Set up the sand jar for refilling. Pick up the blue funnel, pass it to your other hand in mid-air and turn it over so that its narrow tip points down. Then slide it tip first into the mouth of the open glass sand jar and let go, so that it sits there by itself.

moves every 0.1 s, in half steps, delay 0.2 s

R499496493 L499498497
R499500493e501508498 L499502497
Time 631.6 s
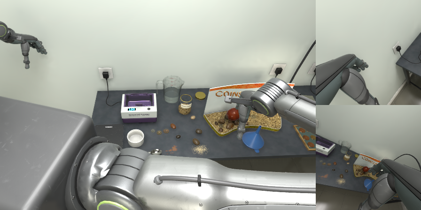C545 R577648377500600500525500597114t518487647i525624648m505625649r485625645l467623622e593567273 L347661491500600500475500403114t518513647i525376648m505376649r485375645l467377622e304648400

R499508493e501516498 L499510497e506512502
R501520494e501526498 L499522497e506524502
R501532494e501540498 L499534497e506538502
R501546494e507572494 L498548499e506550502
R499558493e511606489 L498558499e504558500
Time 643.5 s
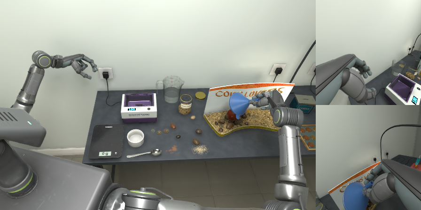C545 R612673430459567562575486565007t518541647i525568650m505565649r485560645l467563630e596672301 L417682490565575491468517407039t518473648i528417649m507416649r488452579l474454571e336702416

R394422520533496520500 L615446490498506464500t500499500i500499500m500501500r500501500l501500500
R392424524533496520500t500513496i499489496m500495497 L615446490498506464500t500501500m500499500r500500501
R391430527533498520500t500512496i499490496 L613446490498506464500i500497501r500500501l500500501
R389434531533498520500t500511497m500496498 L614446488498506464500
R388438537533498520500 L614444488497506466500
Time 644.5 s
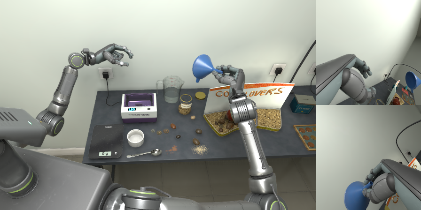C545 R567643445444518580578478559008t518540648i526567649m504565649r485560645l467563630e590685313 L469658487592534482471530409038t518472648i528417650m507416649r488452579l475453571e375705418

R401494575534498521500 L604446486497504471500
R407506580534498521500 L605448484497504471500
R418516580533498520500t502515496i499490497m501495498 L598450483497504472500
R433522571529498519500t502517495i498489496 L584456486498504475500
R450520555521500513500t502518494m501494497 L564464488499502482500
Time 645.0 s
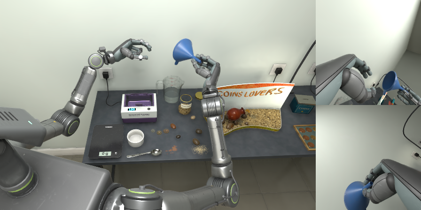C545 R546640460442488580580477555008t518540648i526567649m504565649r485560645l467563630e567709339 L493646484596513477474534410038t518472648i528417650m507416649r488452579l475453571e394701416

R470512531512500507500t502517494 L536478492500500489500
Ri499488495
Rt502515495
R498498499t501511497i500490497m500495498
Ri500491497
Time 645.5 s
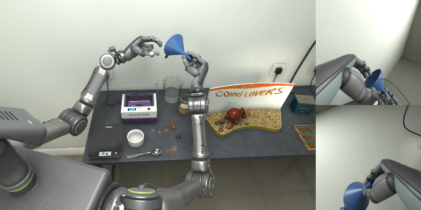C545 R538643469442474578582477553007t518541648i525567650m505565649r485560645l467563630e548719350 L503640483597503476476536410038t518472648i528417650m507416649r488452579l475453571e405698414

hold
hold
hold
L493496495
hold
hold
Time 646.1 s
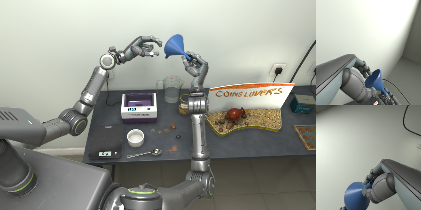C545 R538643470442474578582477553008t518540648i525567650m504565649r485560645l467563630e548719350 L503640483597503476477536410038t518472648i528417650m507416649r488452579l475453571e405698414

hold
L499498497i500501499
L512504497495500496500t500496500i500505499m500503500
L528512495492500494500t500495500i500505500m500504500
L543514492489500491500m500504500
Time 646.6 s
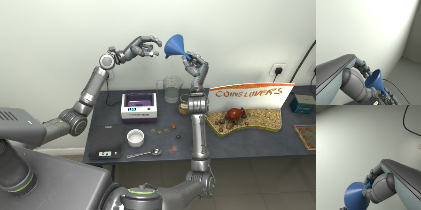C545 R538643470443474578582477553008t518540648i525567650m504565649r485560645l467563630e548719350 L503640482597503476477536410038t518472648i528417649m507416649r488452579l475453571e405698414

L548512490489500491500t500497500i500504500m500504500
L549508488489498491500t500497500i500505500m500504500
L545504487489498491500t500497500i500505500m500504500
L531500489t500497500i500504500m500504500
Lt500497500i500505500m500504500
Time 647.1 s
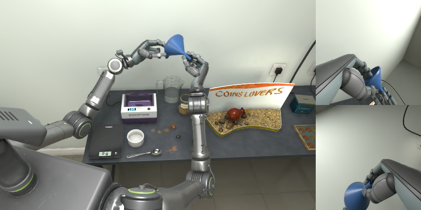C545 R539643470443475578582477553008t518540648i525567650m504565649r485560645l467563630e548719350 L513643481597495476479530407025t518466648i528425649m507423649r488452579l475453571e411698411

Lt500496500i500505500m500504500
Li500505500m500505500
Lt500496500i500505500m500505500
Lt499496500i500505500m500505500
Lt499496500i500505500m500505500
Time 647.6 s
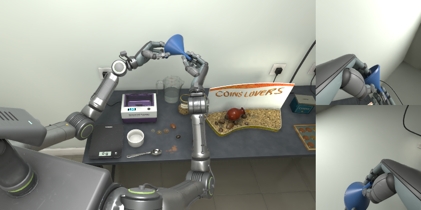C545 R538643470443475578582477553008t518540648i525567650m504565649r485560645l467563630e548719350 L516643481597493477480528406013t518461648i528432649m507429649r488452579l475453571e414698409

Lt500496500i500505500m500505500
Lt500496500m500505500
Lt500496500i500502499m500504500
Lt500496499i499504499m500501499r500500499l500500499
Lt501491497i498506498m500502498r500500497l500500497
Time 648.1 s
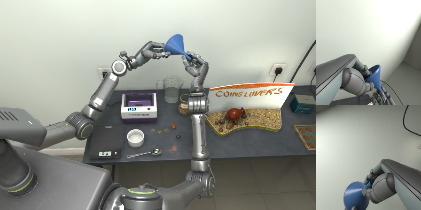C545 R538643470442474578582477553008t518540648i525567650m504565649r485560645l467563630e548719350 L516643481597493477480528406002t518457648i528438650m507437649r488452579l475453571e414698409

Rt501506498i499496498m500498499 Lt502487495i498508497m500504497r500500496l501500497
R497496497t501500500i500501500m500499500 Lm500505497l501499497
Rt500499500m500501500r500501500l500501500 Lt501486495i498509497m499507497r500500497l501499497
Ri500501500 Lr500500497l501499497
R497498497t500499500i500501500m500501500r500502500l500502500 Lr500500497l500499497
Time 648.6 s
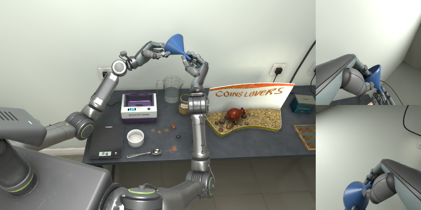C545 R538643470442474578582477553010t518539648i525568650m504565649r485560645l467563630e548719350 L516643481597493477480528406000t518455647i528439649m508437648r488452575l475453567e414698409

Ri500501500m500501500r500502500l500502500 Lm500506497r500499497l500500497
Rt500495500i500505500m500506500r500506500l500506500 Lt502485495r500499497l500500497
Rt500493500i500509500m501511500r500512500l500509500
R502500490t500491500i500511500m501514500l500514500 Lr499499497l500499498
R513504475t500490500i500511500m500512500r500513500l498517500
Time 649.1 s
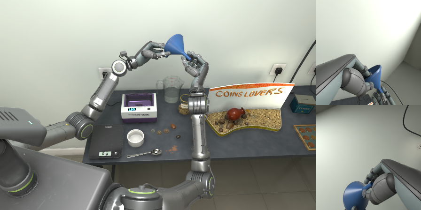C545 R538643469443474578582477553017t518536648i525571650m504570649r485565645l467568630e548719350 L516643481597493477480528406000t518455647i528440650m508438648r489451570l475452563e414698409

R530512450t500490500i500511500m500511500r500516500l500515500 L497500497503500503500
R548518423502498501500t500489500i500511500m500510500r500512500l501514500 L499504497510500507500r500498499l500499499
R554512419t500489500i500511500m500511500r500513500l501512500 L503510497521502513500
R549490436t500489500i500511500m500511500r500514500l501509500 L505518498529502519500
R533476464t500489500i500511500m500511500r500515500l500510500 L507524499535502524500
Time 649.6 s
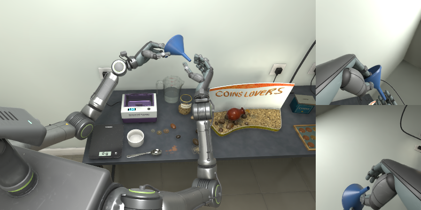C545 R545646461442474578582477553051t518520648i525589650m505589649r485586645l467591630e554720342 L516644481597496477479531407000t518455648i528440650m508438648r488450567l474451561e414698409

R515476485t500489500i500511500m500511500r500513500l501508500 L506530501539502525500
Rt500489500i500511500m500511500r500511500l501508499 L509534499540502528500
R499494497t500489500i500511500m500511500r500511500l500508498 L512534497540504528500
Rt500488500i499511500m500511500r500511500l499512496 L516534494540504528500
Rt500489499i499510499m500511500r500511499l499511495 L518534494541504526500
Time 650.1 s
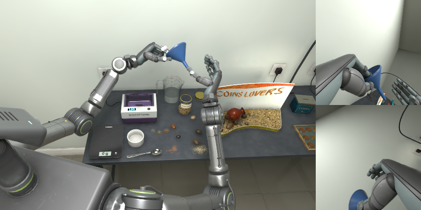C545 R550643455442474577581477553086t517503648i526607650m505607649r485607645l468606630e564716333 L518652481595520477470549418000t518455648i528440650m508438648r488449567l474450561e413694412

Rt501492499i500508499m500508500r500508499l499509496 L518538494541502526500
Rt501497500m500505500 L519540495540502528500
Rr500502500 L522540494540502528500
L523542492538502527500
Rt500501500 L525544491538502527500
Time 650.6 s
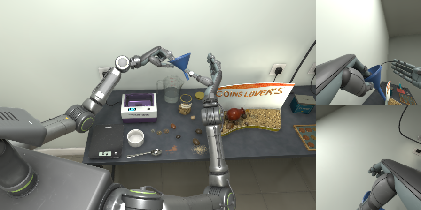C545 R551643455442474577581477553113t518489648i525621649m505620649r485621644l466620624e564716332 L523661481588544485457564436000t518455648i528440650m508438648r488449567l474450561e415690413

L526546489541502526500
L528546490541504526500
L529548488540504528500
L531550489540502528500
L531552487540502528500
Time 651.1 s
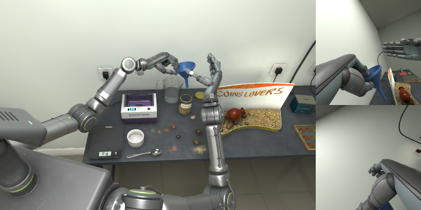C545 R551643455442474577581477553112t518491648i525621649m505621649r485621644l466620624e564716333 L528672480577564499442569457000t518455648i528440650m508438648r488449567l474450561e419688412

L531550489537502525500
L526540489531502520500
L517528492521502513500
L507512494512500507500
L500504496
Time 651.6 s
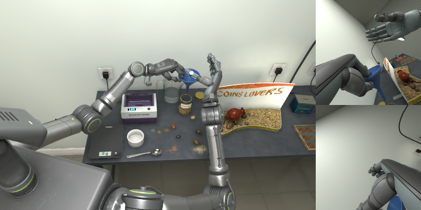C545 R551643455442474577581477553112t518491648i525621649m505621649r485621644l466620624e564716333 L535684480565575516429566476000t518455648i528440650m508438648r488449567l474450561e425686409

hold
hold
hold
L495530502494500498500
L493562506491500496500
L492594508491500496500
